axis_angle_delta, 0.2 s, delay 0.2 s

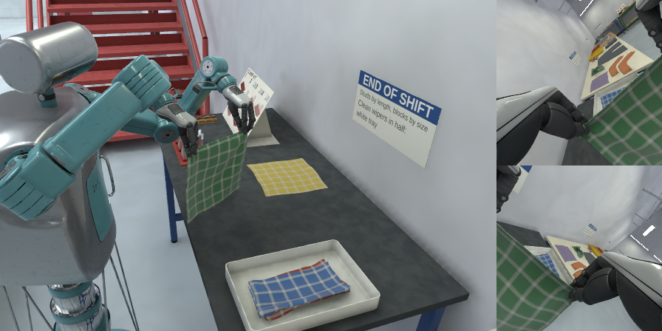R 384 30 338, 15 -21 -97, 55 -79 26, 0, tips 15 39 125, 23 49 125, 4 49 126. L 556 153 338, 15 -22 -96, -55 79 -26, 0, tips 15 -39 125, 20 -52 126, 5 -47 125. Base. Camera 347 -942 834, 17 85 -49, 98 -19 2

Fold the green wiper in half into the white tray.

right position: 0.0 -0.1 0.0; rotation: 0.27 0.89 -0.36 0.1; thumb: 0.1 2.0 -0.7; index: -0.3 -1.2 -0.5; middle: 0.0 -0.6 -0.3
left position: 0.1 -0.1 0.0; thumb: 0.2 -2.0 -0.7; index: 0.0 1.3 -0.5; middle: 0.0 0.5 -0.2
base: 8.3 0.7 -12.7
